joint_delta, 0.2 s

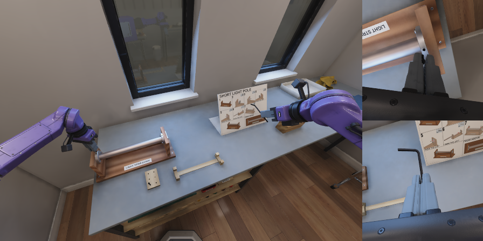R joints 125 89 71 121 -77 -71 -140, 532 -346 396, 68 18 -71, 25 -97 0, 3. L joints 75 75 101 95 53 105 158, 494 436 202, 0 0 -100, 15 99 0, 7. Torso joints 839. Base. Head 0 45. Camera 132 0 757, 71 0 -71, 0 -100 0

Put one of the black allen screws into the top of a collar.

R500500500500500500500497 L499501496502495503501494 B500500500
